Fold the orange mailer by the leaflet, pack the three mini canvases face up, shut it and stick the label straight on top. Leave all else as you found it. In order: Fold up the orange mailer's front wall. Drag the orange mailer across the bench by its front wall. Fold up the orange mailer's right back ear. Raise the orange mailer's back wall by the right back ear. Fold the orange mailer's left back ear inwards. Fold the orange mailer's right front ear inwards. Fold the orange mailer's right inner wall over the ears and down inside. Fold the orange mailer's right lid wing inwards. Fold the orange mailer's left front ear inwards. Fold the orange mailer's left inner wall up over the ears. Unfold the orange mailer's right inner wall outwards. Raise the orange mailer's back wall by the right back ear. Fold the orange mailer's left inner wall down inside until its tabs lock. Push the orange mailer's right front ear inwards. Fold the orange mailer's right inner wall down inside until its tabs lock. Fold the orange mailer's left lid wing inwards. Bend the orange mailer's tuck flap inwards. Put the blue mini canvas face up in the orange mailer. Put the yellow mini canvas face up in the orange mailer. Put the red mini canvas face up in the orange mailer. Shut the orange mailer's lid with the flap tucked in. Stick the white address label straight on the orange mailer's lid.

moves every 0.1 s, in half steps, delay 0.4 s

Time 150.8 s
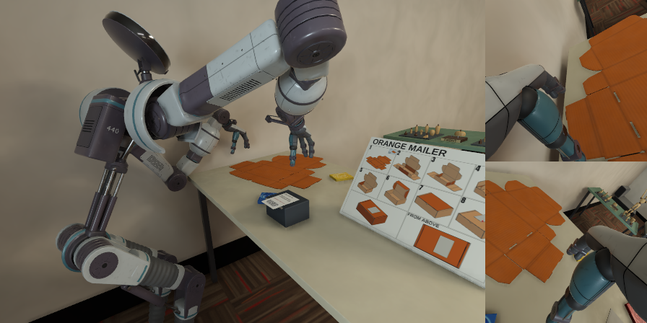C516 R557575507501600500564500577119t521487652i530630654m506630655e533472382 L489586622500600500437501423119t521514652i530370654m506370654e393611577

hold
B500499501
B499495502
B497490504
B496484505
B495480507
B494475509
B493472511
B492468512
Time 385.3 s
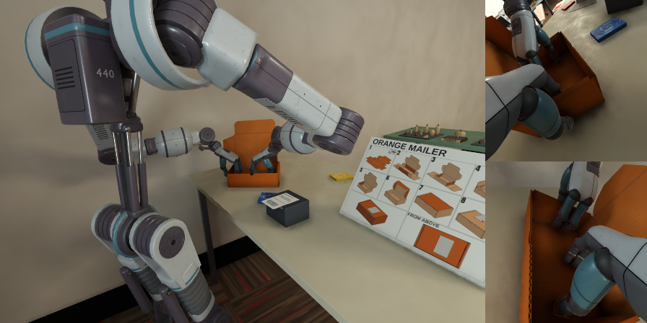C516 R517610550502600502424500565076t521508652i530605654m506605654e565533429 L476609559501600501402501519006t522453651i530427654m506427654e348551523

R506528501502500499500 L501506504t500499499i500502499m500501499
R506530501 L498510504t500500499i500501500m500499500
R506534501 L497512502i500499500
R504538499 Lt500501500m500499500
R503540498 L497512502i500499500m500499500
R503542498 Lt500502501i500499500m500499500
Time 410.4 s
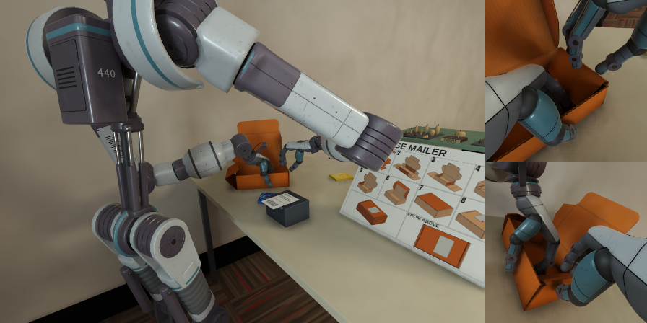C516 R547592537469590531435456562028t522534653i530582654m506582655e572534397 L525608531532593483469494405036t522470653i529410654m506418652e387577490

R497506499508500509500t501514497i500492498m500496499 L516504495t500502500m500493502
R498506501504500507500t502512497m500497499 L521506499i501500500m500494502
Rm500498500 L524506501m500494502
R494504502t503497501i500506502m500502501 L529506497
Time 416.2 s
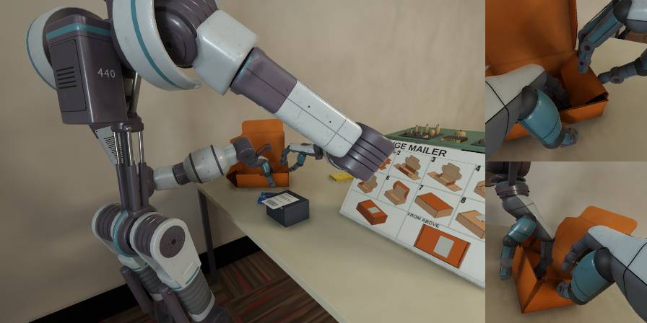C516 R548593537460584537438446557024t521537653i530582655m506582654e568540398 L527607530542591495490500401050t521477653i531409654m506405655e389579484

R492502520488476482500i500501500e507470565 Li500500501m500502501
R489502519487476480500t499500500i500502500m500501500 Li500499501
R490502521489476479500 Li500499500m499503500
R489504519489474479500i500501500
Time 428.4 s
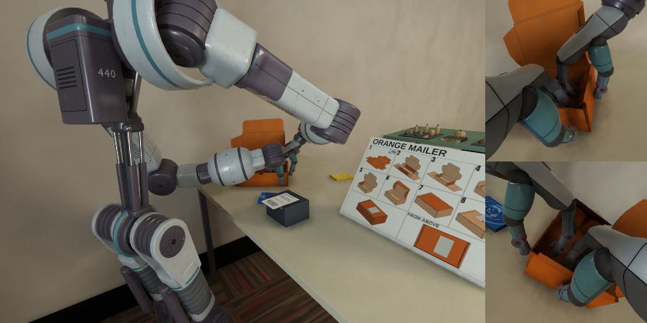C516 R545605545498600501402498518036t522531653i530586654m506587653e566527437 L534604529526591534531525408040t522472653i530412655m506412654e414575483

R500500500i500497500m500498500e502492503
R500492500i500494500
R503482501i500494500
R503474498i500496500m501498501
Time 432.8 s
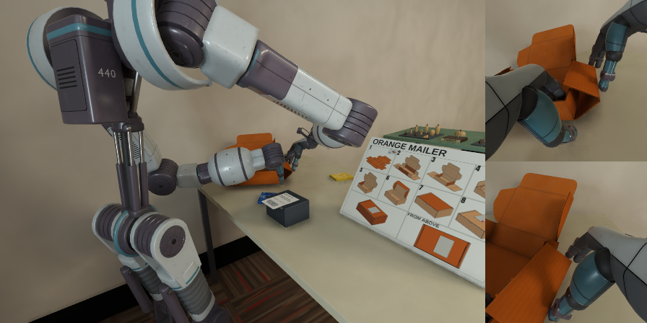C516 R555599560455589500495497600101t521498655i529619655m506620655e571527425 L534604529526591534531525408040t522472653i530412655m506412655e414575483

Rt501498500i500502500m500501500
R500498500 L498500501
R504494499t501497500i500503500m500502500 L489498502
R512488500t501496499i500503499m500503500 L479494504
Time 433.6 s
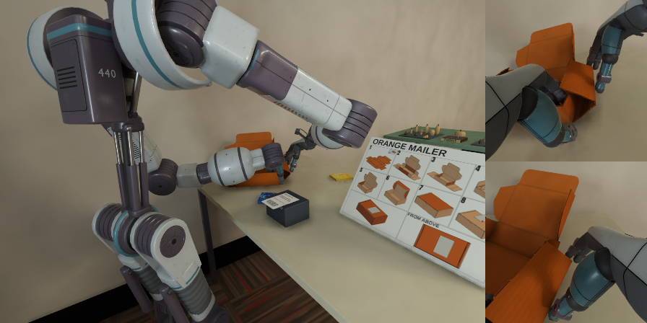C516 R554599560456590500495497600103t521497654i530620655m506620655e571527424 L533603530526591534531525408039t522472653i530413655m506412655e413575483

R509468492501492497500 L486458500e495496510
R512468492500484493500 L486460500499502503500e495498510
R514464496501476490500 L484460505499510506500e484494523
R515464497501470487500 L482462512498522508500
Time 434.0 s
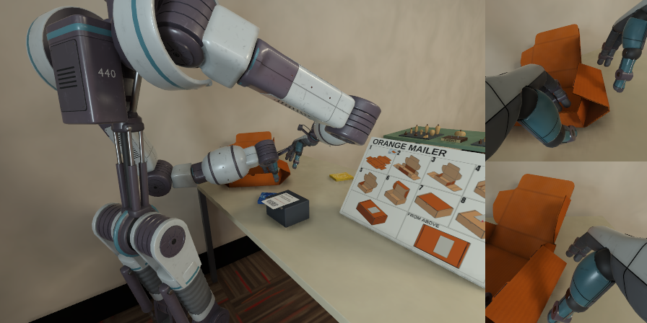C516 R557594559456590500495497600111t521492653i530624655m506624655e573524423 L527599530526591534531525408039t522472653i530413655m506412655e408576484

R515464497501468487500 L475470521496532512500
R513466494500468486500 L471478529494536513500t500502500i500498500m500498500
R508468495500468486500 L469488532496538512500t500505500i500494500m500495500e435480562
R505468492501468487500 L470492534496538512500t500508500i500491500m500492500
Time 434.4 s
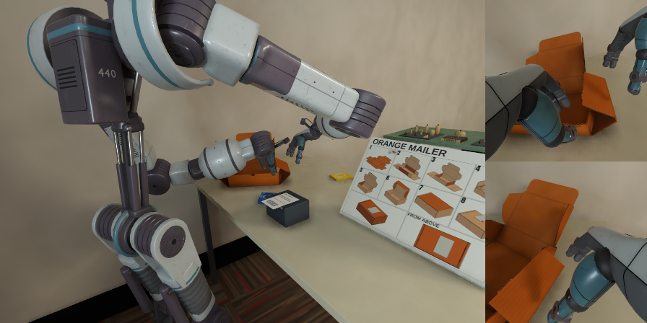C516 R560587557460592497485497599111t521492653i530624655m506624655e576520424 L524590530526591533528525407039t522472653i530413655m506412655e405575488

R499472491501468487500 L468496535497538514500t500511500i500490500m500490500
R495476489500468486500 L468496535495538515500t500512500i500489500m500489500
R488480489500468486500 L470498534494540513500t500510500i500491500m500491500
R488484489501468487500 L471500536494540513500e435460562
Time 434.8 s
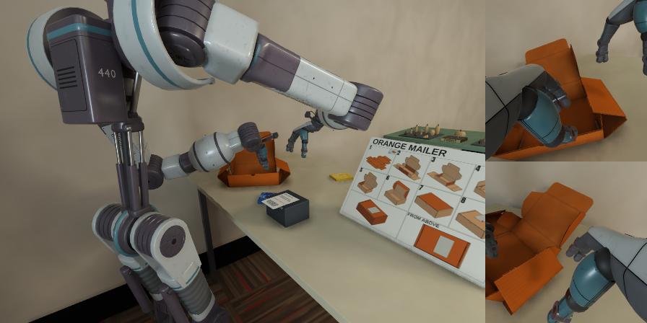C516 R563580556471595490463498593111t521492653i530624655m506624655e576515428 L519586535524594525503525403043t522474653i530410655m506410655e394572498

R485488488501468487500 L469500537496538512500e437454561
R483486489500468486500 L468506535494538513500e441454556
R482486490500468486500 L470510534494538513500e445454551
R482488490501468487500 L471514533494538513500e450454547
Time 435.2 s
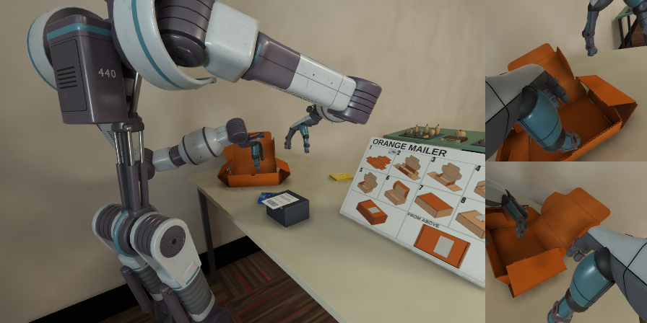C516 R562575554483598486442502582111t521492653i530624655m506624655e577512432 L512585542519597516474521406069t521487653i530397655m506397655e382567510

R482488490501468487500 L475520531493538512500e456454543
R480488492500468486500 L480526528493538512500e464456540
R477488494500468486500 L485534522494538513500
R473490496501468487500 L491542515496538512500
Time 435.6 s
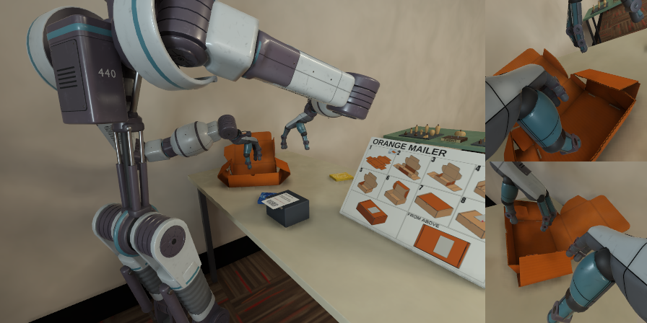C516 R559572551497599485426508566111t521492653i530624655m506624655e577509434 L506586548513599510448515416074t521489653i530395655m506395655e370557522

R471492500501468487500 L497544509495532510500
R469496504501470487500e493484526 L498546504495524508500
R468500509500470486500 L501546502498514504500
R468502514500468486500 L500544500
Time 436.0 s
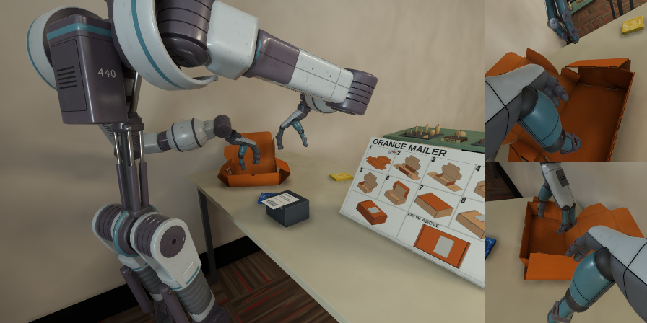C516 R556570550510599487413516548111t521492653i530624655m506624655e577507437 L501591554505600504426506433074t521489653i530395655m506395655e363548530

R468506514501468487500 L501540497
R474504515501470487500 L500534500
R482500512502480492500 L501524502
R487502506499490496500 L498520501500500500500
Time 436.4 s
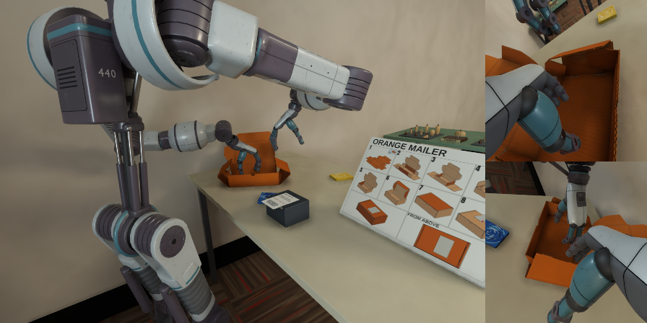C516 R550569550522597491407524528111t521492653i530624655m506624655e575504442 L500600555499600502415500448074t521489653i530395655m506395655e363546533

R493504500
hold
hold
L500500500
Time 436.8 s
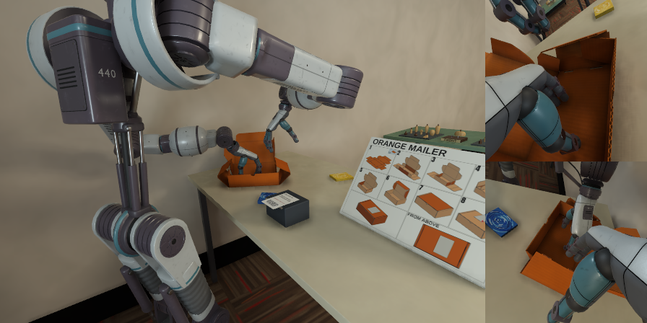C516 R545569554532595498406532509111t521492653i530624655m506624655e572503448 L501608555499600502415500448074t521489653i530395655m506395655e363548531

L500502500
L500506500
L500512500
L500516500m500499500
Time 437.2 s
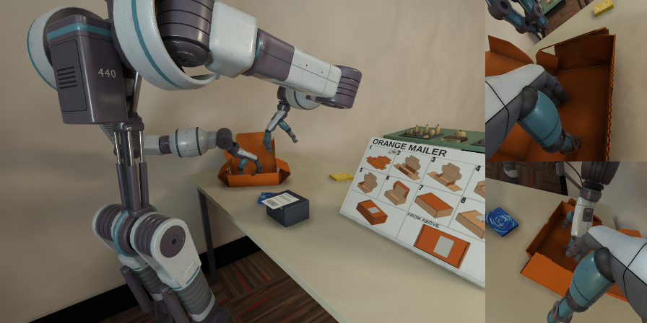C516 R544570554532595498406532507111t521492653i530624655m506624655e572503449 L500609555499600502415500448074t521489653i530395655m506395655e363548530

L500520500i500499500
hold
Li500498500m500498500
hold
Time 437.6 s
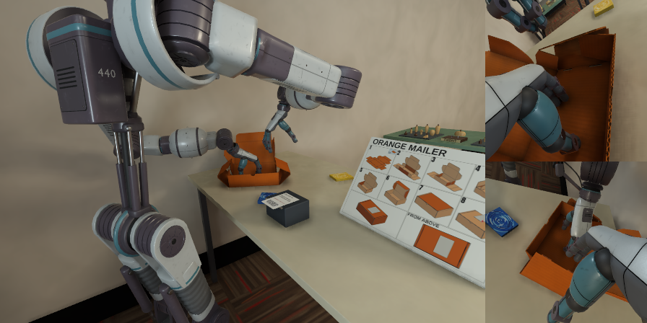C516 R544570554532595498406532507111t521492653i530624655m506624655e572503449 L501609555500600502415501448073t521489653i530396655m506396655e363548530

hold
R504520502 L497522499i501497500m500498500
R506542501 L498524501m500498500
R506558501501500502500 L500528500i501497500
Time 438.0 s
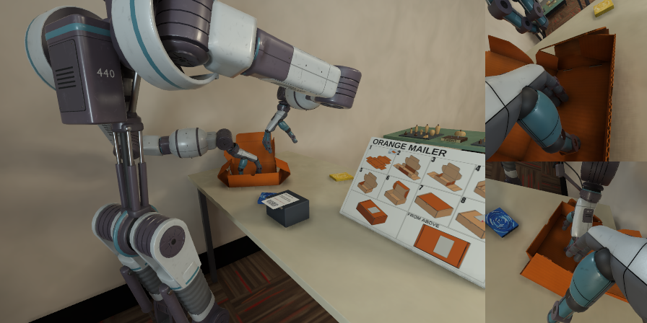C516 R544570553532595498406532507111t521492653i530624655m506624655e572503449 L501609555500600502415501448074t521490653i529396654m506396654e363549530

R507554503501500502500 L500530500t501500501
R507556503e493518500 L497532499i501496501m500498501
R509552503 L497532499
R533532502501500502500
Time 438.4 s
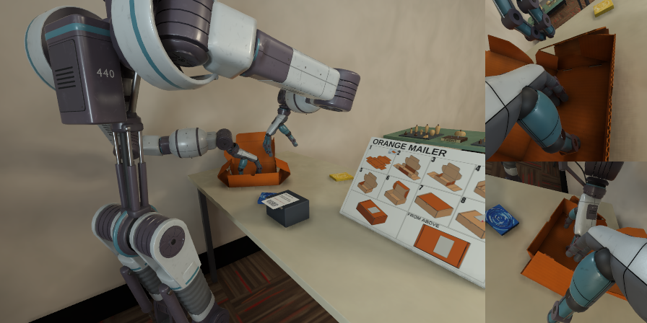C516 R544576553532595498406532507111t521492653i530624655m506624655e571505449 L501609555500600502415501448074t521490653i529396654m506395654e363549530

R556512502 Li501495500
R562496500
R550496500
R542496501 Li501494500
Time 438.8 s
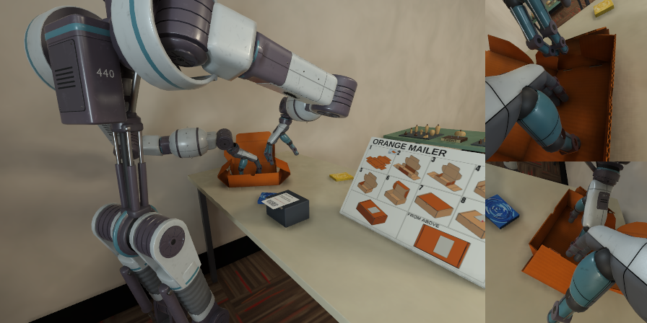C516 R546587553531595498405531507111t521492653i530624655m506624655e569510449 L501609555500600501415501448074t521490653i529396655m506395654e364549530

R541494504
R544498502 Lt502500500
R546504501 Li502494501m499498501
R546506501e504490499
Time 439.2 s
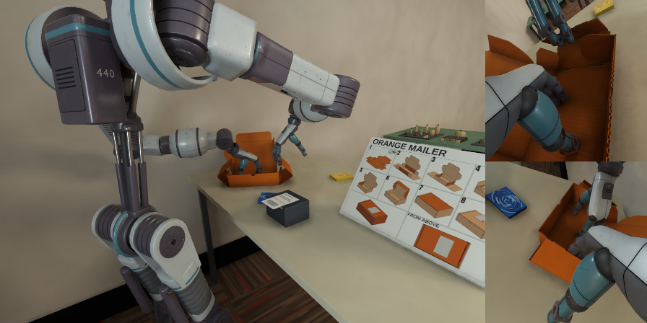C516 R556587552530595498405530508111t521492653i530624654m506624655e570510447 L501609555500600502415501448074t521490654i529396654m506395654e364549530

R544508502e504490502
R546512501 Li501493500
R543522500
R544526502 Lm500498500
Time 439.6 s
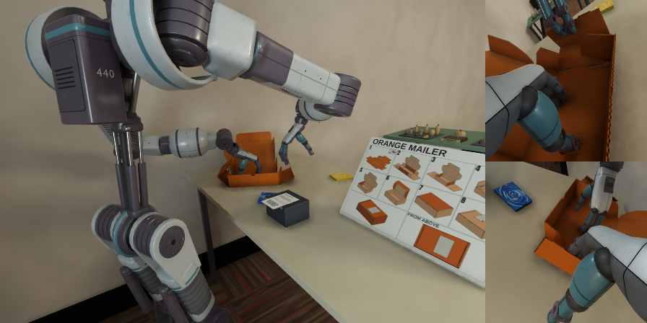C516 R565587551530595498405530508111t521492653i530624654m506624655e571509447 L501609555500600502415501448074t521490653i530396655m506395654e364549530

R544528502
R549532502
R550538500 Li501494499
R543544500 Lm500499500
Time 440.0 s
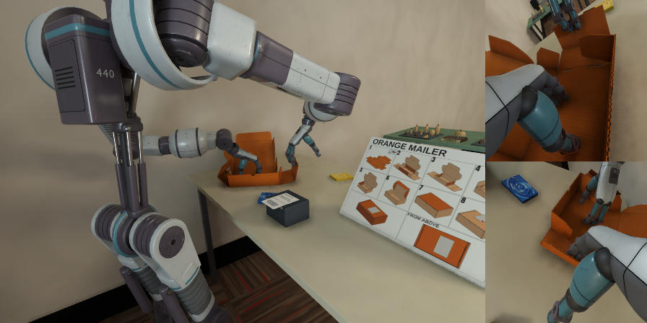C516 R573590551530595498405530508112t521492653i530624654m506624655e571508447 L501609555501600502415501448075t521490653i530395655m505394655e363549530

R532542501i501499500
R523538502m500499500 L497534499t502499500
R516530502
R508520505i500501500 Li500497500m501499501
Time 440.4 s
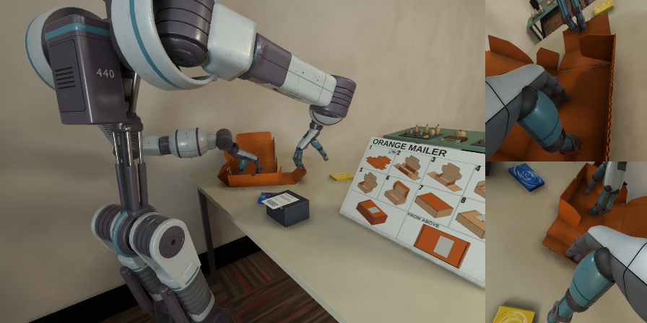C516 R583596550530595498405530508112t521492653i530624654m506625655e569510450 L501609555500600502415501448076t521490653i530393655m505394654e363549530

Rm500499500 L497534499i500498500
Rm500499500 L497536499i500499501
Li499499501
Lt502497501i499499501m500499502
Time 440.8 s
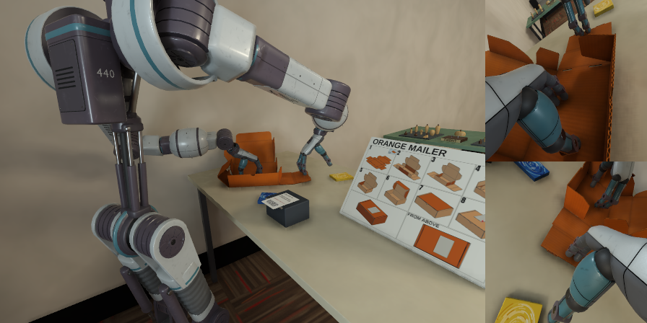C516 R586603550530595498405530507111t521492653i530623654m506624654e566513453 L501609555500600502414501448077t521490653i531392654m505394654e364549530

hold
Lt502497501i499500500
hold
Lt501496500m501500500
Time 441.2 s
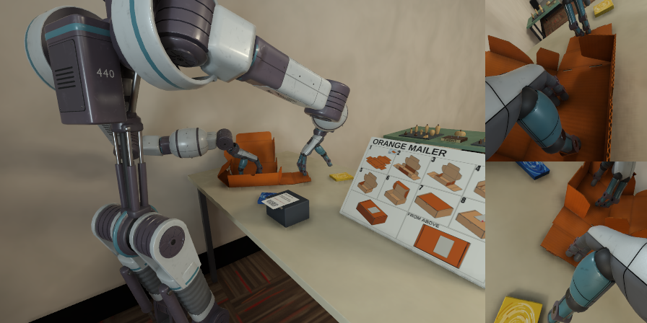C516 R586603550530595498405530508112t521492653i530624654m506624654e565513453 L501609555500600502414501448077t521491653i531393655m506394654e364549530

R499502503 Lt501493500i499502500m500502500
R486492504501500504500 Lt501490500i499504500
R468480506499500510500 Lt501491500
R459474507500500514500e507492493 Lt501492500i500503500
R457476507501500516500
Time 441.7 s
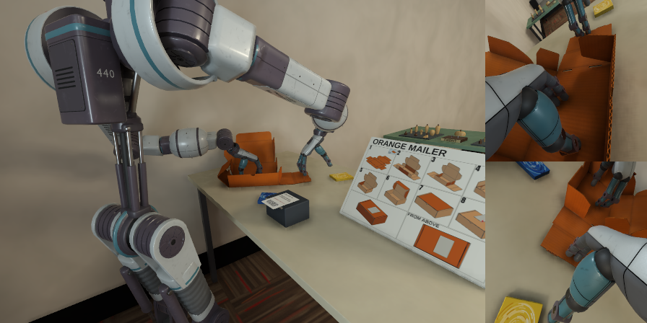C516 R587604550530595498405530508112t521492653i530624654m506624654e565513453 L501609555500600502414501448076t521491653i530393655m506395655e364549530

R458476506501500516500m500501500 Lt501493500m501501500
R458476506501498516500 Lt501494500i500502500
R461476506500500514500
R459476507500500514500t500502500i500498500m500498500 Lt501495500i500501500
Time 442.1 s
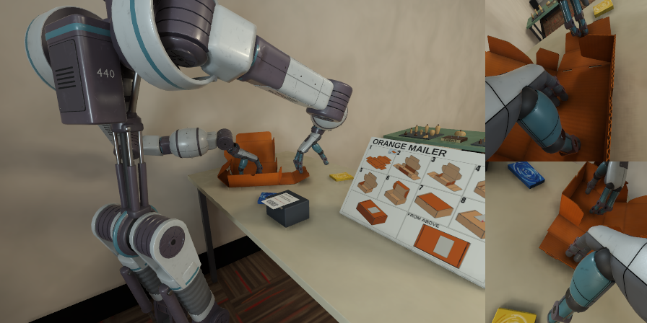C516 R581600550525597499403525508111t521492653i530624654m506623654e567512451 L501609555500600502414501448076t521491653i530393655m505395654e364549530

R462472508501500516500t500506500i500494500m500494500 Lt501496500
R464470511501500516500t500509500i500491500m500491500 Lm500500501
R470466513499500517500t500510500i500490500m500490500 Lt501497501
R471466514500498514500t500510500i500490500m500489500
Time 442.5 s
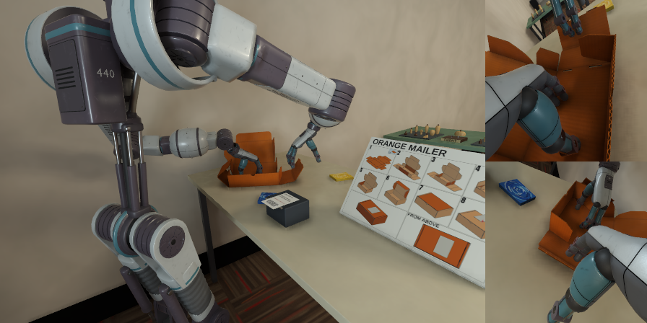C516 R571594551515599500401515508112t521492653i530624654m506624654e568513449 L501609555500600502415501448077t521491653i530393654m506395654e364549530

R473476518504500507500t500511500i500489500m500489500
R470488520507502500500t500511500i500489500m500489500e506498491 L494538499
R463496524508504497500t500511500i500489500m500489500e505500492 Lt501496500
R456492531509502496500t500510500i500489500m500489500e502502496 Lt501495500
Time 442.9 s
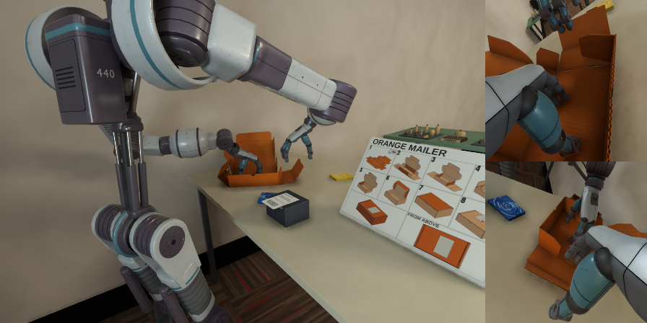C516 R563587552504600501400504508094t521501653i530615655m506615654e568513449 L501610555500600502415501448077t521491653i530393654m506395654e364549530

R450492533509502496500t500510500i500495500m500494500e499506498
R450496533511502495500i500495500m500495500e497506499
R451500535512504497500t500502500i500496500m500496500e494508502 Lt501496500
R451508532511502498500t500498500i500499500m500499500e491510504
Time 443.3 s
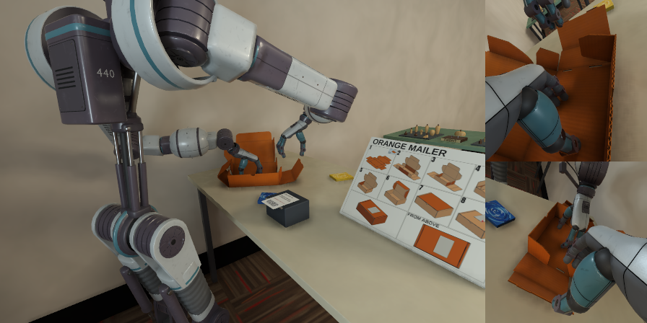C516 R556583556503600505400502509067t521514653i530601655m506602654e568512448 L501609555500600502414501448077t521492653i530394654m506396654e364549530

R458516527509502496500t500505499i500496499m500498499
R468520524509502496500t500501500i500499500m500499500 Lt501497501
R476520518509504496500t500503500i500498500
R483518511509502496500t501506499i500495500m500497500
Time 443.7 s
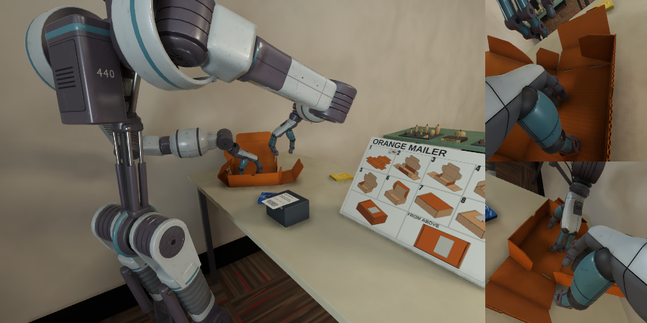C516 R546581563507599512401505511050t521523653i530593655m506593654e568513448 L501609555500600502414501448077t521491653i530393654m506395654e364549530

R493510507508502497500t500499500i500501500m500500501
Rt500498500i500502500m500501500
Lt501496500
Lt501495500
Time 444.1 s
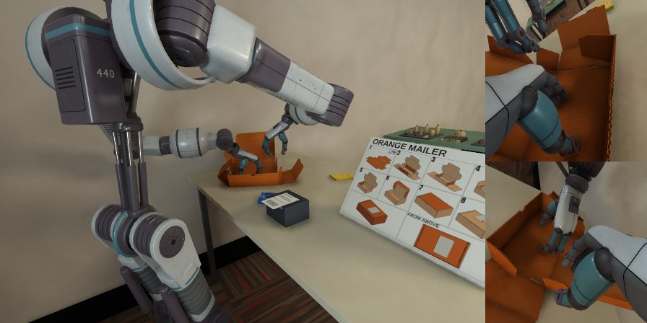C516 R538584567510598519401507513047t521525653i530591654m506592654e566516449 L501609555500600502414501448077t521492653i530393654m506395654e364549530

R502506503
R505516504499496503500
R509530506500494507500 Lt501496500
R510544508498494508500
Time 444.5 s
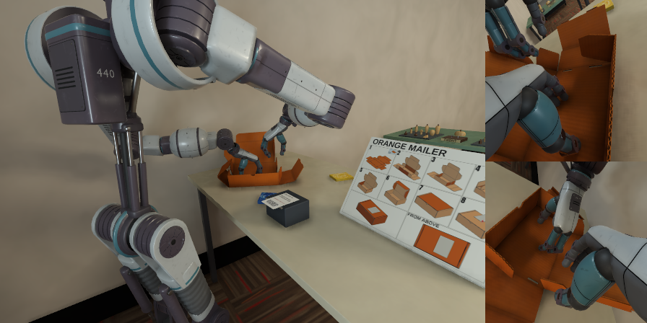C516 R537585568511597522401508514047t521525653i530592654m506592654e566517447 L501609555500600502414501448077t521492653i530394654m506396654e364549530

R509550511498494508500
R507548510500494507500 Lt501497501
R507542507500494507500
R504534507500494507500
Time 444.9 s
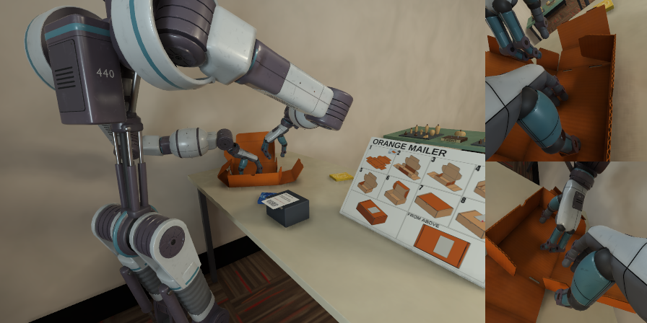C516 R538588568508597522401505512047t521524653i530592654m506592654e565518448 L501609555500600502414501448077t521491653i530393654m506395654e364549530

R504524507500496507500
R503516505501498504500
R502508503 Lt501496500
Lt501495500
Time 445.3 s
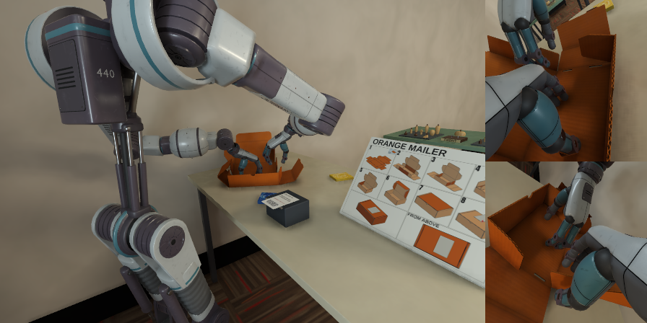C516 R538597569501597522400500507047t521524653i530592654m506592654e560523451 L501609555500600502414501448077t521492653i530394654m506396654e364549530

Rt500501500i500499500m500499500
Rt500505500i500496500m500495500
Lt501496500
Rt500504500i500496500m500495500
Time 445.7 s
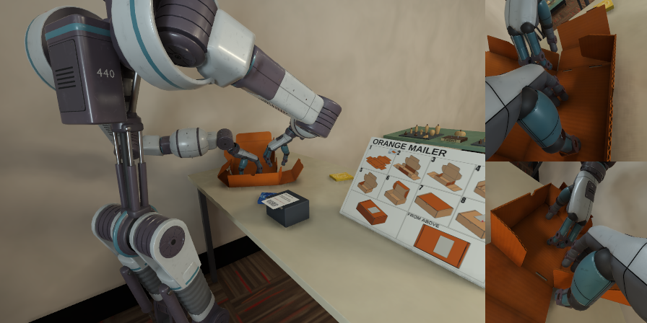C516 R538599570498597523400497506047t521524653i530592654m506592654e558524453 L501609555500600502414501448077t521492653i530394654m506396654e364549530

Rt500503500i500496500m500495500
Rt500503500i500496500m500495500 Lt501497501
Rt500503500i500496500m500495500
Rt500503500i500496500m500495500
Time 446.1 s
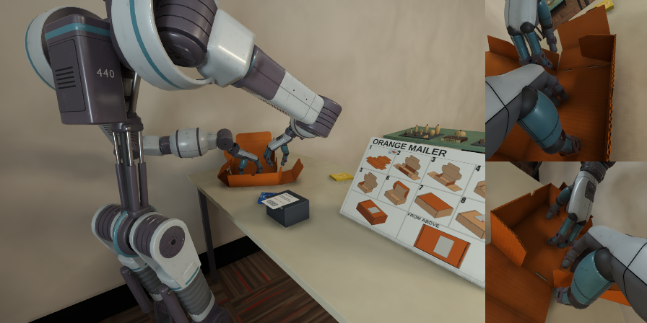C516 R539599570498597523400497506039t521529653i530588654m506588654e558524453 L501609555500600502414501448077t521492653i530393654m506395654e364549530

Rt500504500i500496500m500495500
Ri500496500m500495500
Rt500504500i500496500m500495500 Lt501496500
Rt500504500i500496500m500495500 Lt501495500
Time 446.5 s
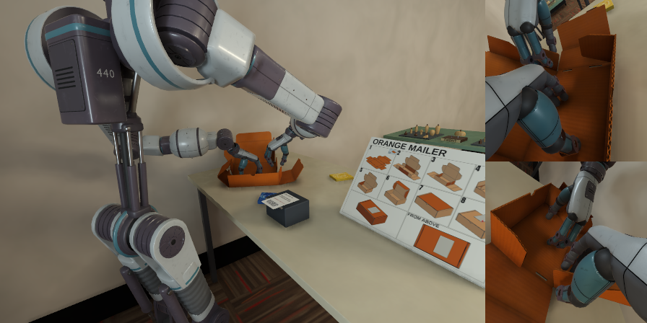C516 R539599570498597523400497506031t522532653i530584654m506582654e558524453 L501609555500600502414501448077t521492653i530394654m506396654e364549530

Rt500504500i500496500m500495500
Rt500504500i500496500m500495500
Rt499504500i500496500m500495500 Lt501496500
Rt499504500i500495500m500495500
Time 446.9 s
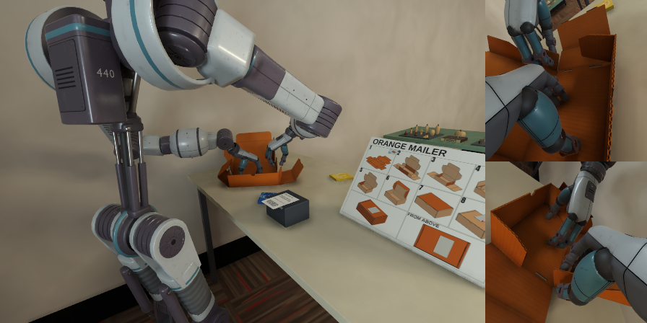C516 R539599570498597523400497506021t522536653i530579654m506576654e558524453 L501609555500600502414501448077t521492653i530394654m506396654e364549530

Rt500504500i500495500m500495500
Rt500504500i500495500m500496500 Lt501497501
Rt500504500i500495500
Rt500502500i500495500m500499500
